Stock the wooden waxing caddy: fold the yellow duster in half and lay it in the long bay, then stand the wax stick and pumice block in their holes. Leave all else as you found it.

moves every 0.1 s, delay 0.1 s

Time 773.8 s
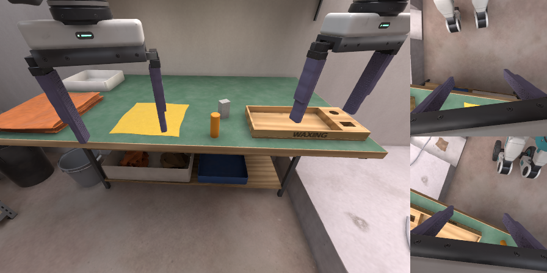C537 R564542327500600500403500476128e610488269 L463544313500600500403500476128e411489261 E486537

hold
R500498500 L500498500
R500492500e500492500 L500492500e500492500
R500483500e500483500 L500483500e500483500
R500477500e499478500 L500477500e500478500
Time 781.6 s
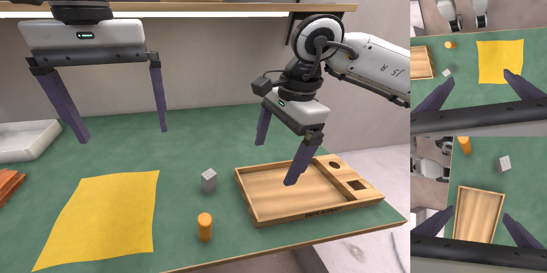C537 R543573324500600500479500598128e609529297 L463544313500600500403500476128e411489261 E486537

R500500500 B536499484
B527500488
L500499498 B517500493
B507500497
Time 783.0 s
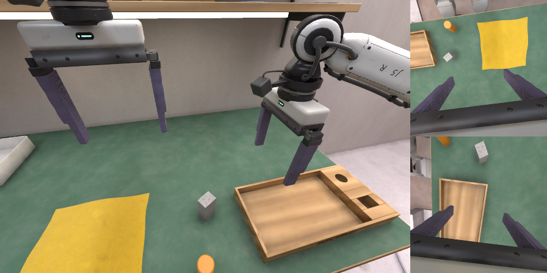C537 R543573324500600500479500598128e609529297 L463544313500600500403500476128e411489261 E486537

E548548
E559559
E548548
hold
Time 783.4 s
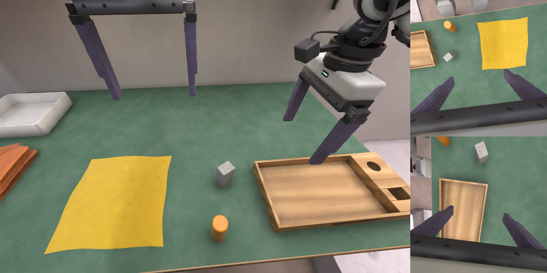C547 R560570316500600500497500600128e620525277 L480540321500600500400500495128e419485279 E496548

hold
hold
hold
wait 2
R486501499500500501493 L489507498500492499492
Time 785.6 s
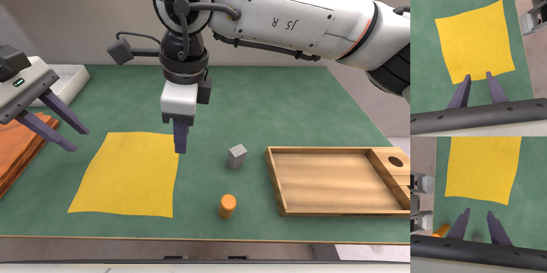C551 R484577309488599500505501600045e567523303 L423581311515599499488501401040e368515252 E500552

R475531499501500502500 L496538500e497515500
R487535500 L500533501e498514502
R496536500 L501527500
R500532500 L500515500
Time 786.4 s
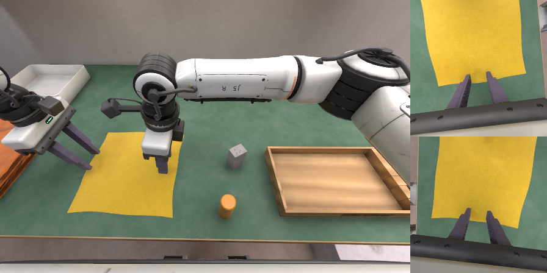C551 R473601308485599501505500600041e558535303 L420601311515599499494500400040e366523251 E500552

hold
R500501500 L500501500
R502506499499500500500 L501505499
R503511498 L502509498
R502512499 L501509499
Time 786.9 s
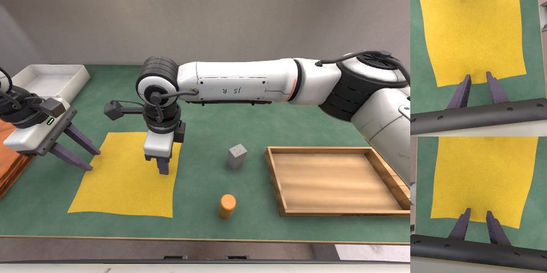C551 R473602308485599500506500600041e558535303 L420602311515599499494500400040e366523252 E500552

R501512500 L499506500
R500511500 L499504500
R500509500 L500503500
R499507500
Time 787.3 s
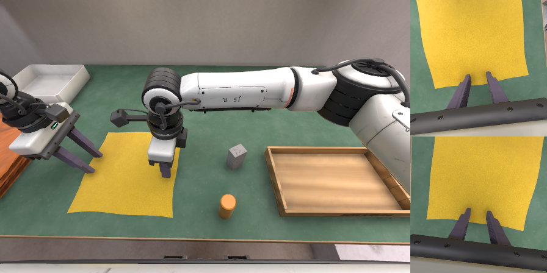C551 R473607308485599501506500600041e558538303 L420605311515599499494500400040e366524252 E500552

R499506500
R500504500 L499501501
R500504500500500500490 L500502500500500500487
R500503500500501500490 L500501500
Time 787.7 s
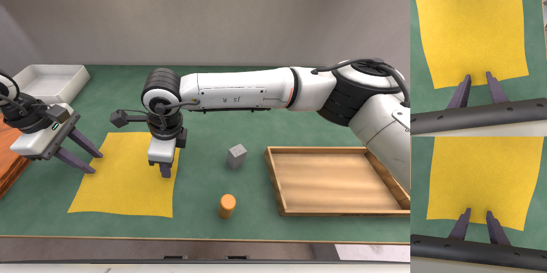C551 R473607308485599501506500600041e558538303 L420605311515599499494500400040e366524252 E500552

R500503500499501500490 L500500500500499500473
R500503500499501500490
R500503500500501500490 L500500501500499500460
R500503499500501500490 L500500501500498500500
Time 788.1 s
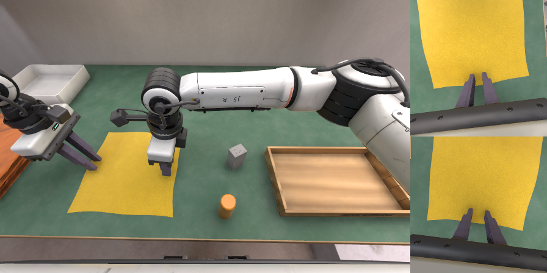C551 R473607308485599501507500600030e558538303 L420605310515599499495500400008e366524252 E500552

R500503499499501500490
R500504499499501500490 L500501500500499500500
R500504499499502500494 L500502500
R500503499499501500494
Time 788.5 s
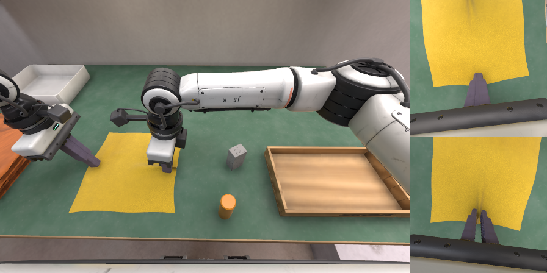C551 R473607308485599501509500600004e558538303 L420606311515599500498500400000e366524252 E500552

hold
R500504500500500500500
hold
hold
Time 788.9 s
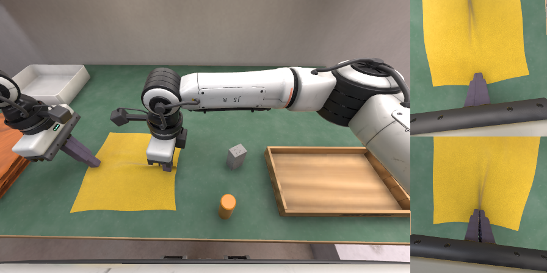C551 R473607308485599501509501600003e558538303 L420606311515599500498500400000e366524252 E500552

L500497500
L500493500500500500540
L500494500
hold
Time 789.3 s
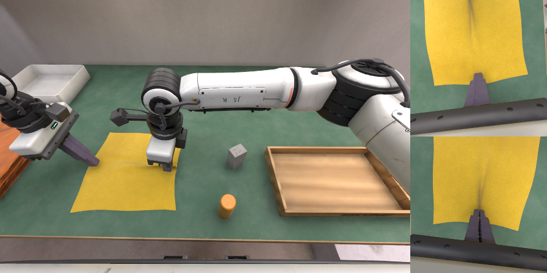C551 R473607308485599501509501600003e558538303 L420604311515599500498500400000e366524252 E500552

hold
hold
hold
hold
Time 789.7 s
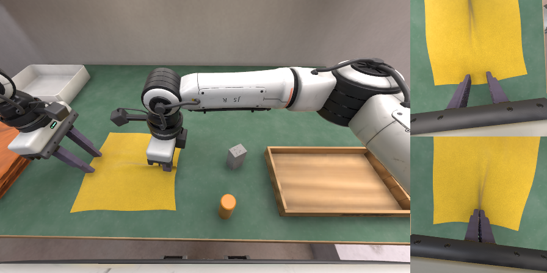C551 R473607308485599501509501600003e558538303 L420604310515599500498500400040e366524251 E500552

hold
L500505500
L500513500
L500514500
L500507501
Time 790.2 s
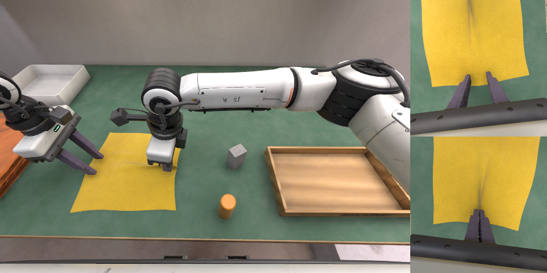C551 R473607308485599501509501600003e558538303 L420607310515599500498500400040e366525252 E500552

L500504501
L499503501
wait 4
L500503501500499500490
L500503501500499500490
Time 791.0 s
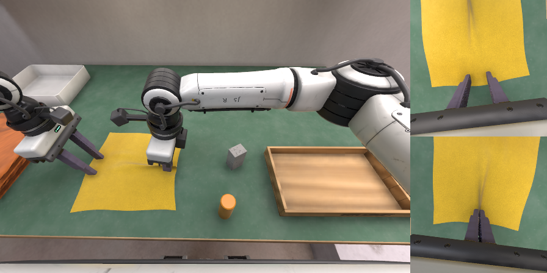C551 R473607308485599501509500600003e558538303 L420607310515599500498500400040e366525252 E500552

L500503501500499500490
hold
L499503500499499500490
L499504500499498500490
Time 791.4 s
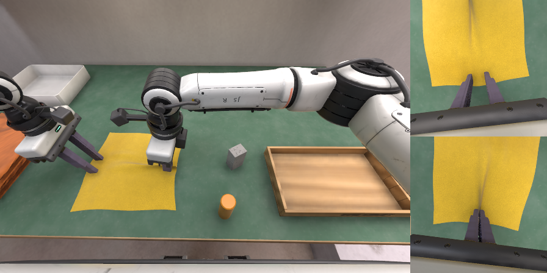C551 R473607308485599501509501600003e558538303 L420607311515599500499500400031e366525252 E500552

L500504500500498500490
L499503500500499500490
L499503499499499500494
L500504499499500500494
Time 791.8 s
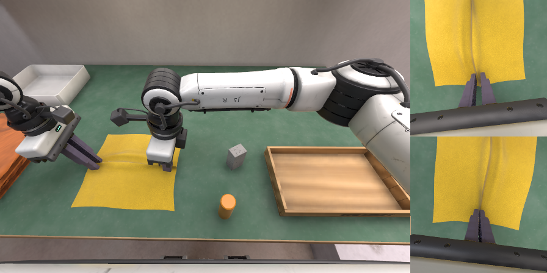C551 R473607308485599501509501600003e558538303 L420607311515599500501500400011e366525252 E500552

hold
hold
R500491499500499500500 L500491500500502500500
R500478500500497500500 L500477500500504499500
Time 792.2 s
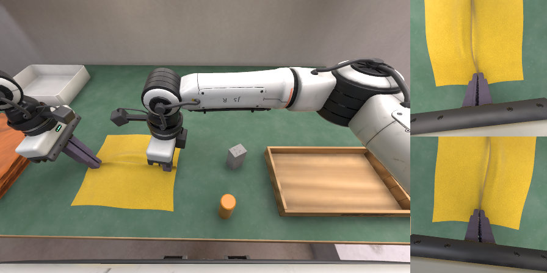C551 R473606308485599501509501600003e558538303 L420607310514599499501499400003e366525252 E500552

R500464500500497500500 L500464500500504499500
R500458500500498500500 L500457500500504500500
R500454500 L500453500
R500451500 L500451500
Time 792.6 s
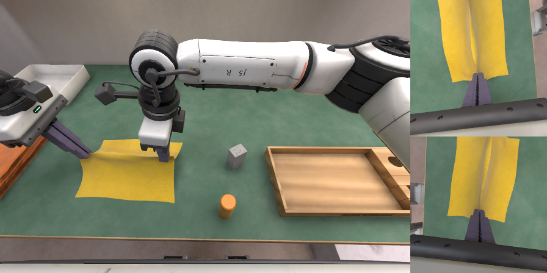C551 R473590308485599501505500600003e559531303 L421590311515599499495500400003e366523250 E500552

R500449500 L500450500e503483501
R501450500 L501450500
R506452500 L505451499
R513455501500499499500 L513455498499499500500
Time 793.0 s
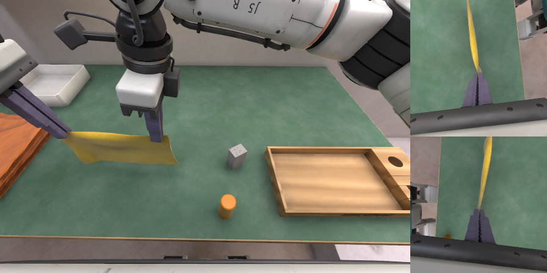C551 R474568308485599501505500600003e557520302 L421568311515599499495500400003e367516251 E500552

R528467502500497499500 L529468497500497500500
R543482502500496500500 L543482495500496500500
R552493503500495500500 L552493494500496500500e517477520
R553498503499495500500 L554498494499495500500e520476522
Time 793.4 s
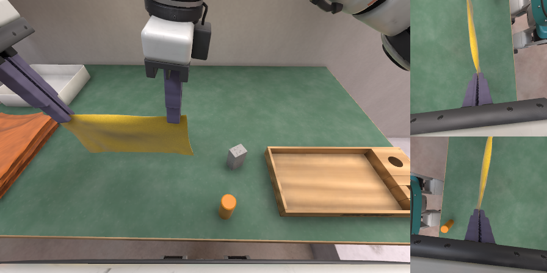C551 R488556308485599500501500600003e566513301 L435556309515599500500500400003e372508257 E500552

R553501502499495500500e550500488 L554500493500495499500e523477523
R554501502499495499500e550498484 L554501493500495499500e526478523
R553500502500495499500e545503483 L554500494500495499500e529478524
R553500502500495499500 L554500494500495499500e533479524
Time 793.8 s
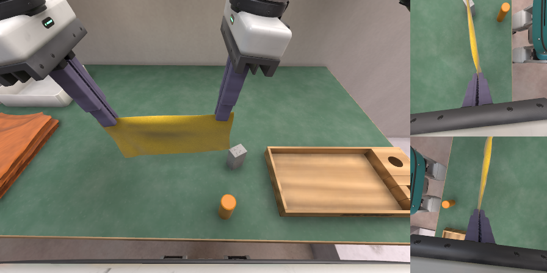C551 R511556309485599499493500600003e588514296 L458556306514599501507500400003e382498267 E500552

R553501502499495499500e542504477 L554501494500496499500e536480522
R553500502499496499500e540500473 L555500494500496499500e540481521
R552499503500496499500e537503472 L555499494500495499500e542482519
R552500502500495500500e533507473 L554500494500495499500e544484517
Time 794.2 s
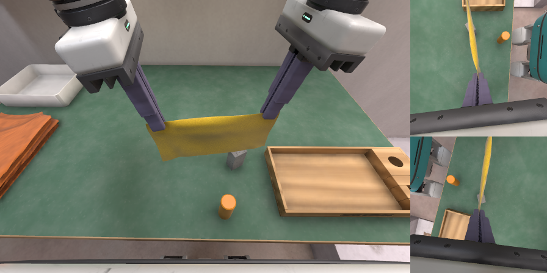C551 R534556310485599498486500599003e607516286 L482555302514599502514500401003e399488276 E500552

R552501502500495500500 L554500494500495499500e546486514
R552500502500495499500e526504471 L555500495500495499500e548488512
R552500502500495499500e523500471 L555500495501495499500e549490509
R552500502500495499500e520503472 L554500495501495499500e549493506
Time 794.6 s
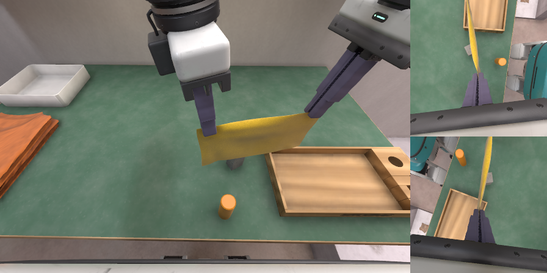C551 R557556311485599497479500598003e621519273 L505556299514599502521499402003e420482283 E500552

R551500502500496499500e517506475 L554500494500495499500e550496503
R549500503499496499500e513506478 L553499495500496498500e548498501
R541500502500496499500 L543499496500497498500
R529500501500497499500 L531500498501497499500
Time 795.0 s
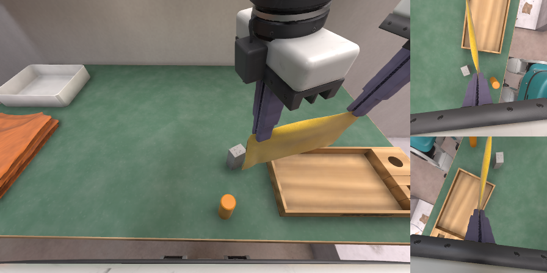C551 R579556311485599495472500596003e628522261 L528556296514599503528499404003e442479284 E500552

R515500501 L516500500
R505500501 L505500500
L500500501500500499500
hold
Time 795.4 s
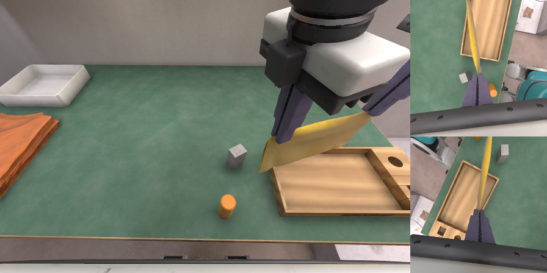C551 R585556311486599495470501595003e630523258 L534556296514599504530500405003e450480283 E500552

hold
hold
hold
B498500500
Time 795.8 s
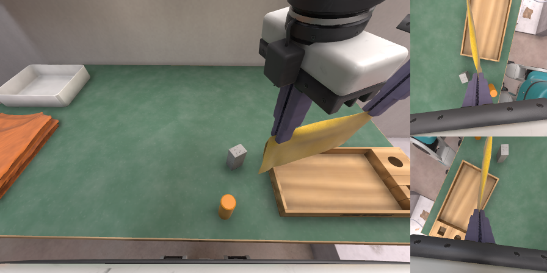C551 R585556311486599495470501596003e630523258 L534556296515599504530500405003e450480284 E500552

B496500500
B495500500
B498500496
B500500484
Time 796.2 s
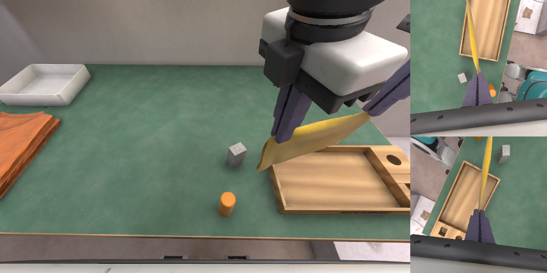C551 R585556311486599495470501596003e630523258 L534556296515599504530500405003e450480284 E500552

B501500467
R501500499 L501500499 B502500451
R502500498 B502500441
L501500500 B502500437
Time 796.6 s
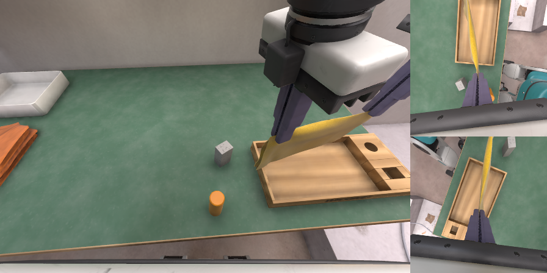C551 R585556311486599495470501596003e629523261 L534556296515599504530500405003e448480282 E500552

B501500440
B501500449
B501500463
R499500501 B501500480
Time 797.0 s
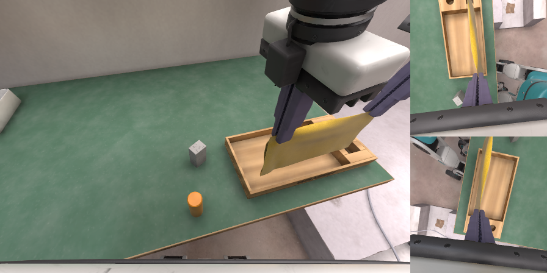C551 R585556311486599495470500596003e629523259 L534556296514599504530500405003e449480283 E500552

hold
R498500501 L499500500
L499500500
R500500500
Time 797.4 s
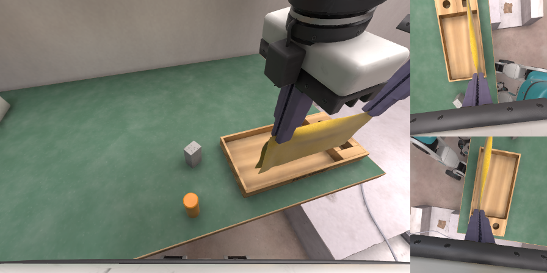C551 R584556311486599495470501595003e630523258 L534556296514599504530500405003e450480284 E500552

hold
hold
hold
hold
